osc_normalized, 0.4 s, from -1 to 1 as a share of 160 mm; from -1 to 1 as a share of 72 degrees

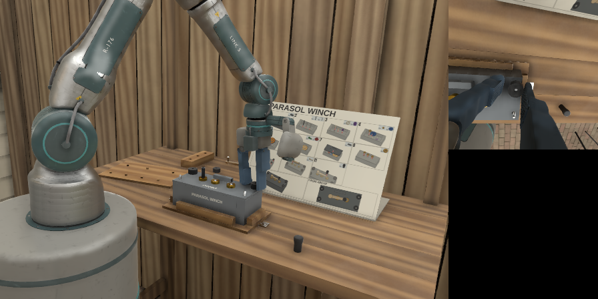R 461 -190 97, 1 -9 -100, 2 -100 9, 36. Base. Camera -322 -802 465, 70 66 -27, 70 -72 4

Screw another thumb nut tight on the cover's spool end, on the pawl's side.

[0.043, -0.011, 0.003, 0.001, 0.002, 0.350, 0.20, 0.000, 0.000, 0.000]
